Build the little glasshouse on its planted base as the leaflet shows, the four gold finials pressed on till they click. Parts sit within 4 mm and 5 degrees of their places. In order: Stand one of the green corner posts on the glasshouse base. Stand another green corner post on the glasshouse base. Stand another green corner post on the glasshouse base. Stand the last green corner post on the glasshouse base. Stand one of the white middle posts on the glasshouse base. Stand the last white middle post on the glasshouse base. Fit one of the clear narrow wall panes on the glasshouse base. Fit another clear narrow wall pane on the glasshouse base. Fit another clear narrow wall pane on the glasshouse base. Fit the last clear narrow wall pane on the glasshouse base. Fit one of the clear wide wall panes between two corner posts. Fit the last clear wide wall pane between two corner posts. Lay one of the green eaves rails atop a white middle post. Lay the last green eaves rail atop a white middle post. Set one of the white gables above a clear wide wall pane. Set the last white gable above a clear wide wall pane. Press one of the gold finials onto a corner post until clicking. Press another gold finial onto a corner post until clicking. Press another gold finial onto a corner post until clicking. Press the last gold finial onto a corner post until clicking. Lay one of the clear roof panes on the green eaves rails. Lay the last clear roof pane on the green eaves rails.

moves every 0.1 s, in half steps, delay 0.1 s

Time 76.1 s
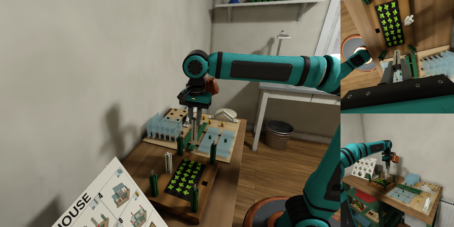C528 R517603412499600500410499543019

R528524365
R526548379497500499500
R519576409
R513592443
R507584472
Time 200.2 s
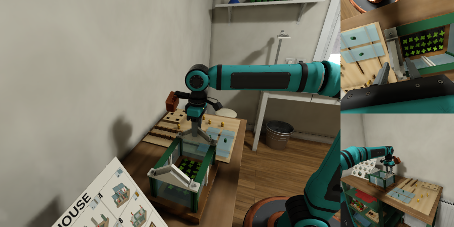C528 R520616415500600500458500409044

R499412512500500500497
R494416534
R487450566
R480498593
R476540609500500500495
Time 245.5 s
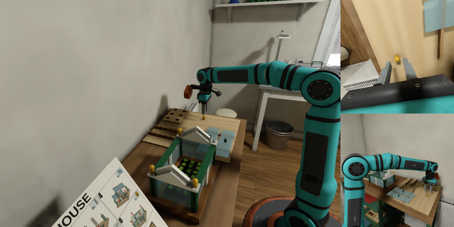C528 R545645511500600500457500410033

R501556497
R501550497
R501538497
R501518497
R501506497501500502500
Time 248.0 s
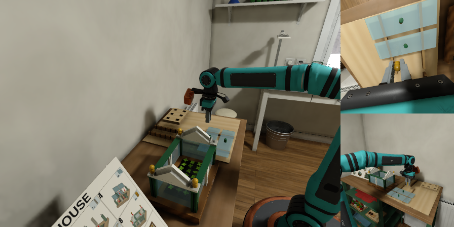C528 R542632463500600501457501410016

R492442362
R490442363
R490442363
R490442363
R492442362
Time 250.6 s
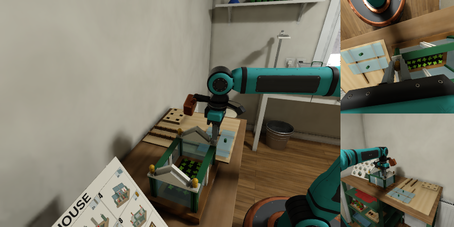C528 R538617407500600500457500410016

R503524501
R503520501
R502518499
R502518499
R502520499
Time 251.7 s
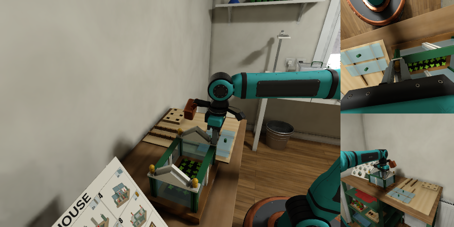C528 R538622407500600501457501410016

R500498500
R502494499
hold
hold
hold
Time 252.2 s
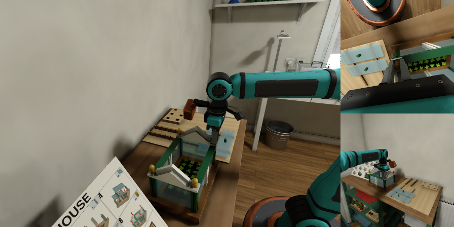C528 R537622407501600500457501410016

hold
R503498501
R503502501500500500514
hold
hold
hold
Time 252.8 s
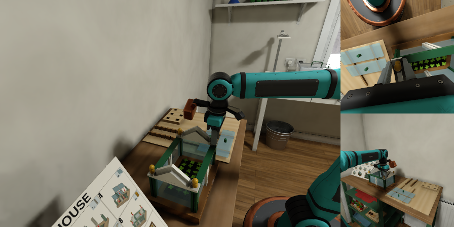C528 R538622407500600501457501410030

R502496499
R502484499
R502468499
R501436502
R503416510
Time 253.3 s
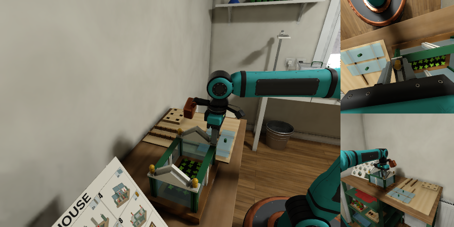C528 R538619407501600501457501410030

R506428537
R511464570
R514516600
R515552615
R515576619500498500500
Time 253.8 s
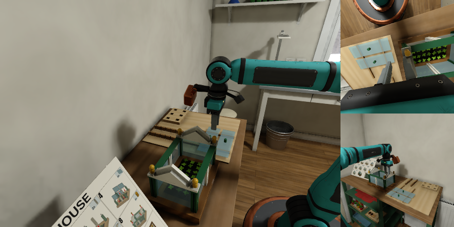C528 R539611418500600500457500410030

R516584621500498500503
R515586621
R517584620
R516582614
R513578604
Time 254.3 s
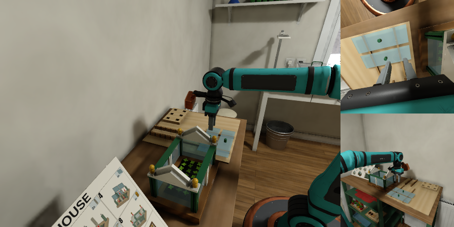C528 R542628443501600499458500409033

R510566575
R508552545
R504530518
hold
hold
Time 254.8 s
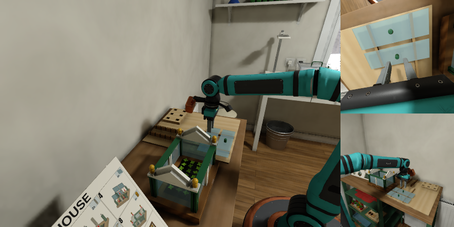C528 R543640455501600500458500409033

hold
R502498499
hold
R502502499
R502510499501500502500
R502526499
R502544499
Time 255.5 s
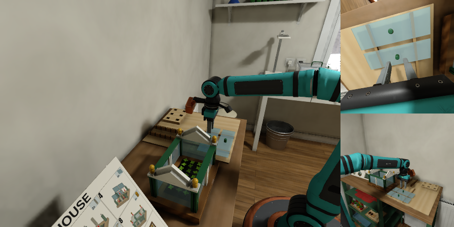C528 R543641455500600500458500409033

R502552499
R500552500
R502540499
R502530499
R502518499
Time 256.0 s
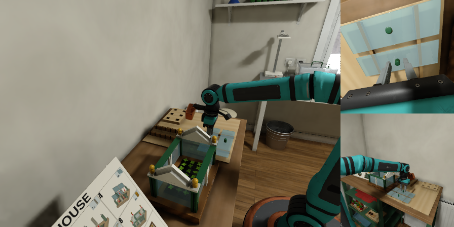C528 R543651455500600500458500409033

hold
hold
hold
R502498499500500500467
hold
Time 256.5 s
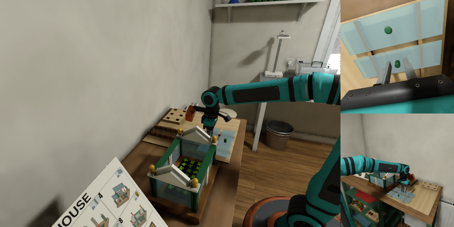C528 R543653455500600500458500409031

hold
hold
R501492497
R501480497
R501454497
R502424499
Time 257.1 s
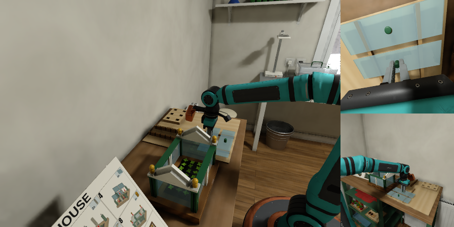C528 R543652455500600500458500409012

R502394499
R502374499
R502360499
R502356499
R500356491501500502500
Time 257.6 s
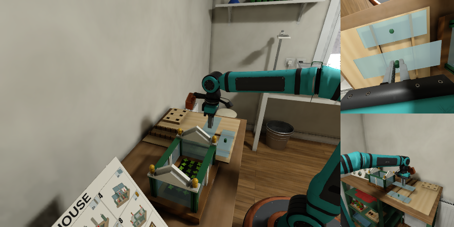C528 R543632455500600500458500409012

R495360480502500504500
R483376455504500509500
R470402423508500516500
R459434396511500523500
R453460378512500528500
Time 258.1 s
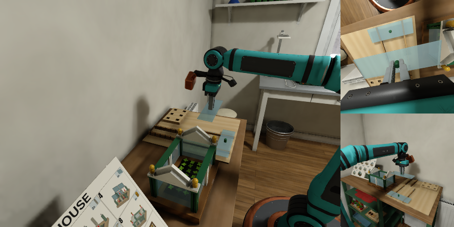C528 R541605450496600503457501410012

R451476370513500529500
R449484368512500530500
R447486367513500532500
R446486367512500532500
R447486366513500532500
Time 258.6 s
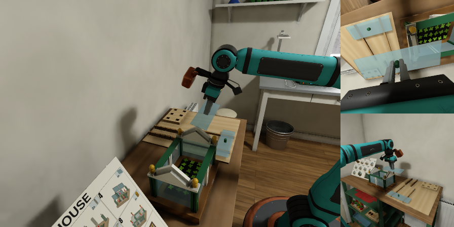C528 R530599425477597512457501410012

R448484366513500530500
R447488366511500531500
R447494368512498531500
R453516380510498527500
R464546404509498521500
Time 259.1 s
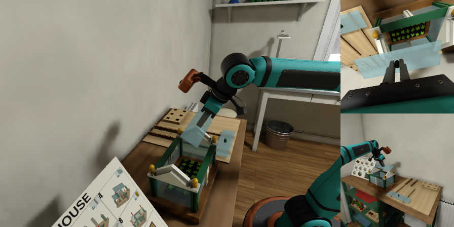C528 R521597400459589521456501410012

R477564436504500515500
R488564466502500509500
R499544486
R502522496
hold
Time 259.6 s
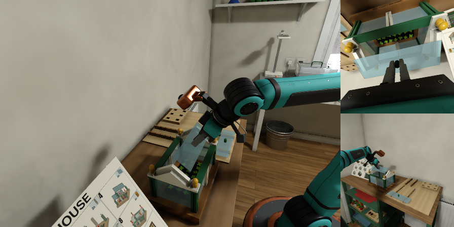C528 R514607385449582525457500410012

hold
hold
R500506500
R500516500
R500524500
R503528500
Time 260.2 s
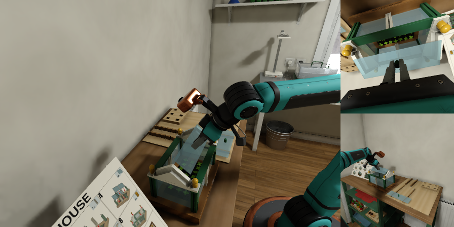C528 R514609385448582525457500410012

R503526500
R503524500
R502520499
R502516499
hold
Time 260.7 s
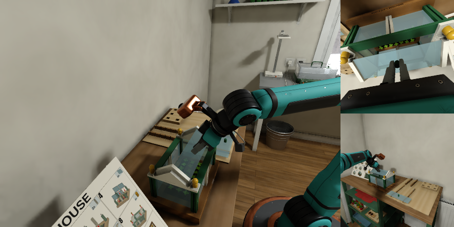C528 R514615385448582525457500410012

R503502500
hold
hold
R503498500500500500513
hold
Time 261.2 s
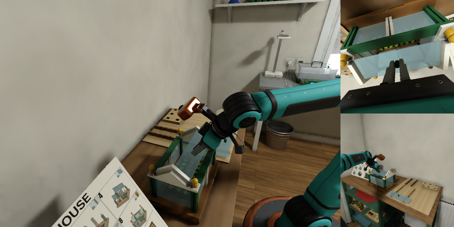C528 R514616385448582525457500410014

hold
R502498499
R503494497
R509484495
R525466492
R544442487
R566436498499500498503
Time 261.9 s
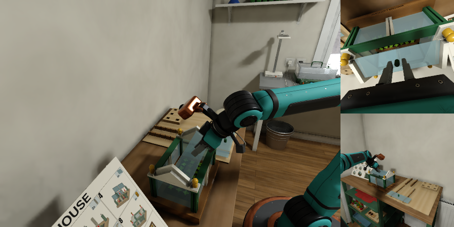C528 R515614384449582525457500410025

R586450522498500494500
R597478552496500493500
R599508576495498491500
R593528592495498491500
R589538601497500490500
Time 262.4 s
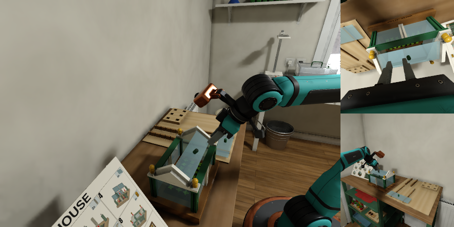C528 R531607390451584523457500410028

R580540605497500490503
R572538606497500490500
R564540607497500490500
R558538607497502490500
R554538609497502490500
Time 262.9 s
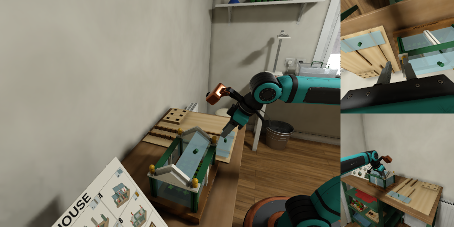C528 R547615411457588520458499409031

R547538614497500490500
R542540618497500490500
R537550619497500490500
R534560613499500491500
R527576594500500493500
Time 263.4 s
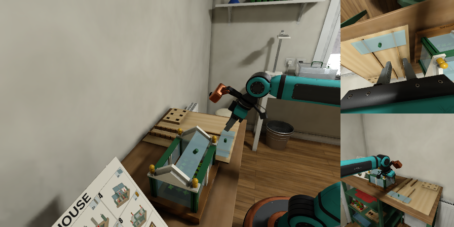C528 R557623433462591517458500409031

R521584568499500496500
R513576540
R506558520501502497500
R502532506
R501514502
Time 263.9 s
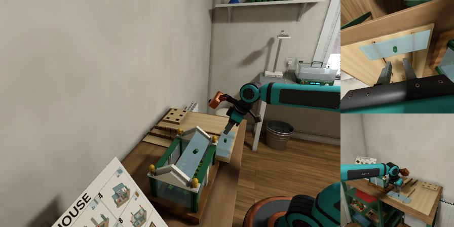C528 R560638447465593516458500409031

hold
hold
hold
R502506499
R502516499
R502534499
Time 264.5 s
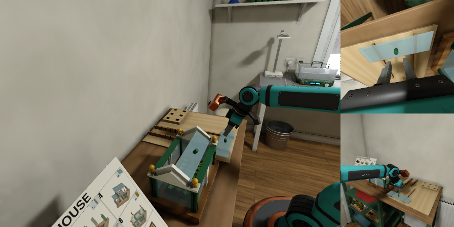C528 R560640447466593517458501409031

R502546499
R500548500
R502542499
R500532500
R502522499
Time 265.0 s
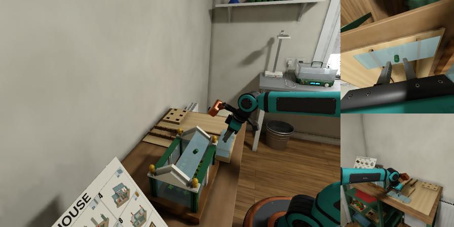C528 R560648447466593517457501409031

hold
R503504501
hold
R502498499498500501469
R500498500
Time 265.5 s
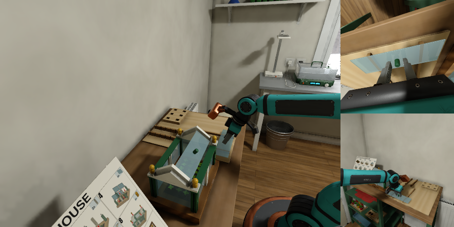C528 R560652447466593517458501409031

hold
hold
R502496499
R502486499
R502468499
R503434501
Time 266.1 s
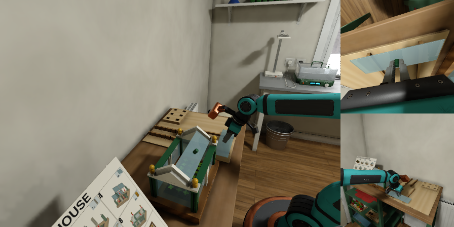C528 R560651447466593516458500409012

R503402501
R502374499
R502358499
R502350499
R498350497499500498500
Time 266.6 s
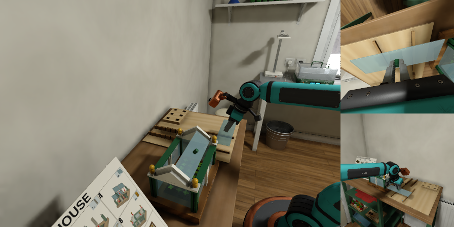C528 R560632447466593516458500409012

R484356484498500494500
R466368468496500491500
R440400444493500483500
R418432425488500479500
R400464411486500476500
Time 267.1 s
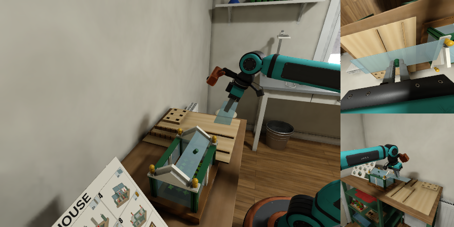C528 R556604443470594515457501410012

R392480403485500474500
R391488400486500473500
R391488400485500471500
R391488399486500471500
R392488399485500472500
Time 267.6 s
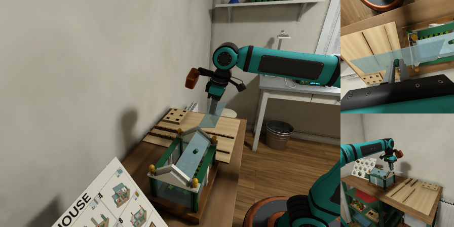C528 R535599424488599506457501410012

R391490399485500472500
R392490400484500472500
R390492399484500472500
R395500403486500473500
R410528416488500477500
